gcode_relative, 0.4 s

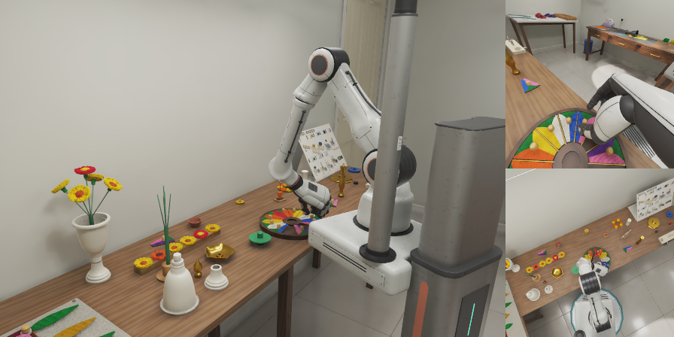R 470 -92 70, 34 -31 -89, -66 -75 1, 25, tips 22 33 177, 21 96 179, 9 62 100, -14 59 86, -31 57 79. Base. Camera -628 860 681, 82 -49 -29, -51 -86 1

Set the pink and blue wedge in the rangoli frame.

G91 G1 X27.1 Y-41.9 Z28.7 A0.0 B0.0 C0.6 S27.0
M100 (thumb) -0.2 3.9 0.0
M100 (middle) -0.2 0.1 3.6
M100 (ring) -0.7 -0.8 5.0
M100 (little) 0.7 -0.1 1.6
